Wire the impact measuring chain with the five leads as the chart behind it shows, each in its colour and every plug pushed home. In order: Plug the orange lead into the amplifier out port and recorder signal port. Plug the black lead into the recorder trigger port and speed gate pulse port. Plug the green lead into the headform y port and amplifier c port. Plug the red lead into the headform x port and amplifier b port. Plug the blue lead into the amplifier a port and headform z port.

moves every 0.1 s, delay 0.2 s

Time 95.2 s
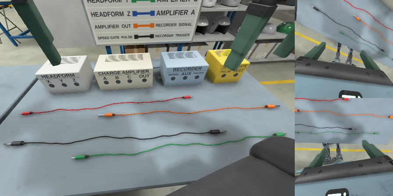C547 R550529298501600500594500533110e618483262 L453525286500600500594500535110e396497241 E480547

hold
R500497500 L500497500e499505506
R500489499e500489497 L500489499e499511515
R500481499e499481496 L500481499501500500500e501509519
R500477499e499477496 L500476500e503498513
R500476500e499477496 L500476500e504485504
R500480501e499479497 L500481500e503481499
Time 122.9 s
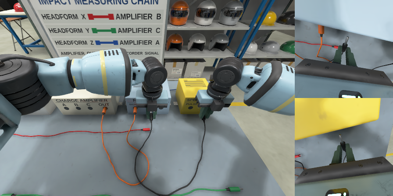C543 R562604328500600500600500500014e619554277 L505603328500600500600500500014e435538298 E500544

hold
R500502492 L503501492
R499505486 L508504485
R499508487 L517508486
R499511492 L524513491e521504500
R499514496 L525515495
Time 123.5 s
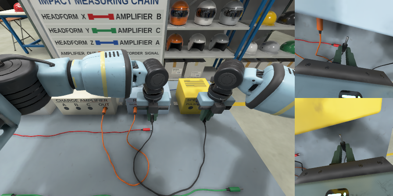C543 R562606324500600500600500500014e621556275 L508604325500600500600500500014e437539299 E500544

R499514497 L522515496501499501500
R499515497 L514515497
R499515499 L507514498
R499514499 L502513499500500499500
R500511500 L500511500
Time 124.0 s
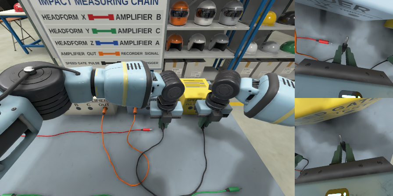C543 R561614322500600500600500500014e621559274 L518613322499600500600501501014e447543298 E500544

R500510500 L499510500
R500511499500500500510 L499510499500500500510
R500510498499500500508 L499509499499500500508
hold
hold
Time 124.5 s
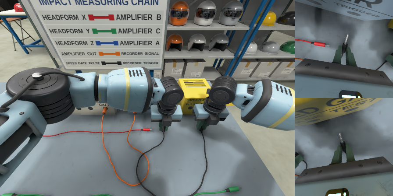C543 R561619322500600500600500500024e621562274 L518618322500600501600500501023e447547298 E500544

L500500500
R500502501 L500501500
R500503501 L500502500
hold
R500503501500500500478 L500502500500500501478
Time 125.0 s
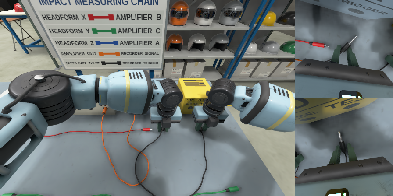C543 R561620322500600500600500500022e621562274 L518619322500600500600500501022e447547299 E500544

hold
R499503501
hold
R499502501 L499501501
R499494501 L499493501
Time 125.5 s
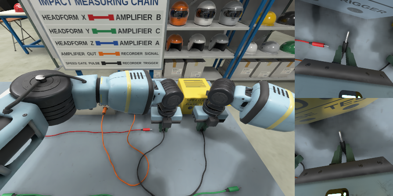C543 R561620322501600500600499500014e621562274 L518619322499600500600501501014e448547299 E500544

R499484501 L499483501
R500474501e503486501 L499474501
R500472501 L498473500e497483500
R500476504 L493475503e493484500
R500482507 L487481506e489486500
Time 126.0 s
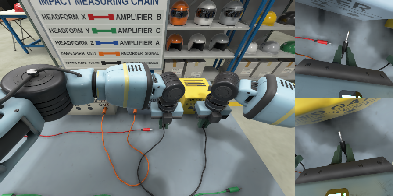C543 R561610322500600500600500500014e622557275 L518609322499600500600501501014e446541298 E500544

R501489508 L482489509e484492500
R501494509 L480495510
R501497509 L481498510
R500499508 L483500509
L490500506
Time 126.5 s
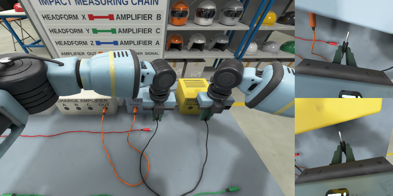C543 R562605326500600500600500500014e620554276 L510603326499600500600501501014e440538299 E500544

R500500501
R501500500 L500500500
hold
hold
hold
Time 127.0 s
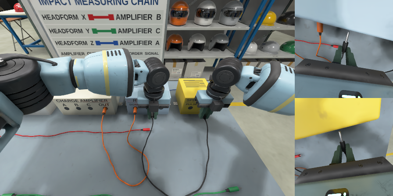C543 R562605328500600500600500500014e619554277 L506603328499600500600501501014e437538298 E500544

hold
R494503499501499501500 L508502499498500500500
R487506499 L516505498496500499500
R484508499501499500500 L521507497494500500500
R484508500 L520507498494500500500
R487506501 L517505499496499500500
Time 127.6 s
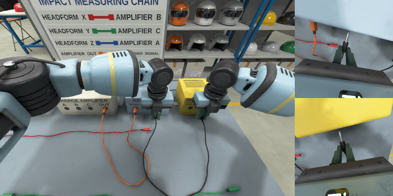C543 R557607328500600501600500501014e617556279 L512605327499600495600501501014e443541299 E500544

R491504503500499500500 L512503502498499500500
R495502505 L506502505499500499500
R498501507 L502501507
R499500508 L500500508500500500500
R500499507 L500500507
